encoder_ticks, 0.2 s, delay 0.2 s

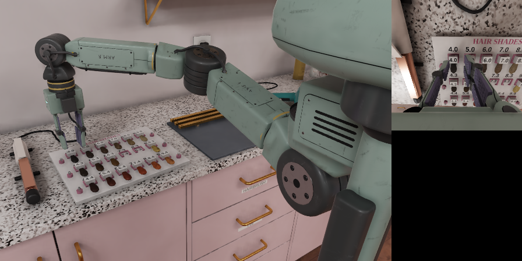R joints 9 104 -93 63 -76 94 54, 814 250 60, -1 0 -100, 0 -100 0, 32. Torso joints 565. Base. Camera 0 416 476, 73 -52 -45, -58 -82 1
2151,3234,995,2760,1185,3123,2658,32,565,0,0,2048

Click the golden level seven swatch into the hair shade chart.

2309,3243,1032,2897,1192,3126,2643,32,565,0,0,2048
